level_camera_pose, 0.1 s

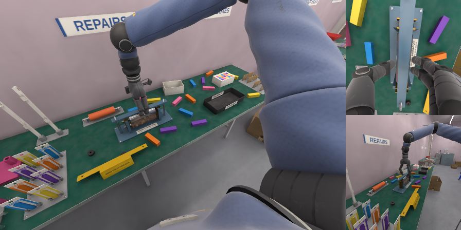R -176 483 528, 0 100 0, 52 0 -85, 39, tips 0 -31 177, 15 30 178, -15 30 178. Base. Camera 1371, 0 71 71, 100 0 0
R456621382500600500552500415039t500500500i500500500m500500500 B500500500

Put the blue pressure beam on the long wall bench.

R456621382500600500552500415038t500502500i500498500m500498500
